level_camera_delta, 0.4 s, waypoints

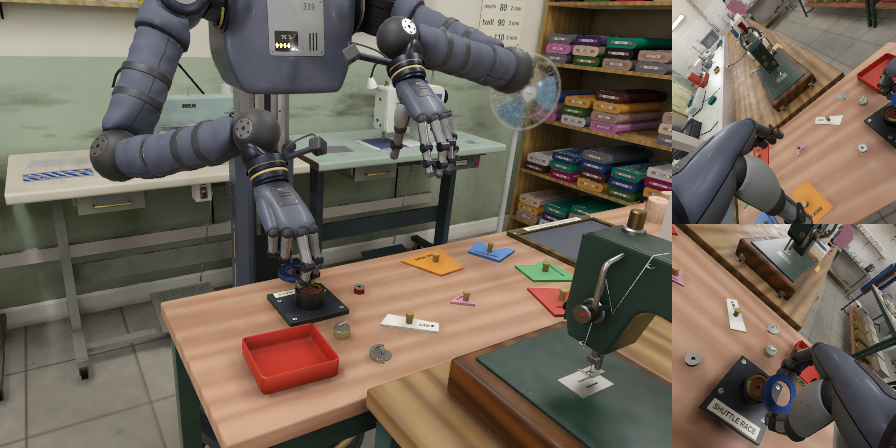R -47 362 723, 0 100 0, 54 0 -84, 46, tips 15 15 124, 24 76 126, 6 76 126, -10 43 55, -22 42 50. L 142 221 875, 0 100 0, -44 0 90, 96, tips 15 12 123, 21 -106 124, 4 -106 125, -13 -107 122, -28 -104 102. Camera 434, 1 36 93, 100 -4 0

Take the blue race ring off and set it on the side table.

R440514477500500500485t501512498i499494499m500493498r500500500l501500500 L499500500
